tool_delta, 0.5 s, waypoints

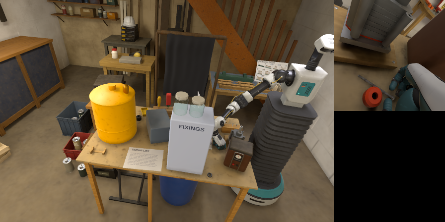R 453 1040 1010, -4 100 4, 78 6 -62, 8, tips 17 30 107, 18 64 108, 7 44 74, -10 40 66, -21 39 59. Base. Camera 1038, 3 57 82, 100 -5 0

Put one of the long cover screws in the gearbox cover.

R500500500500500500492t500505500i500495500m500500500r500500499l500500500 B500500500
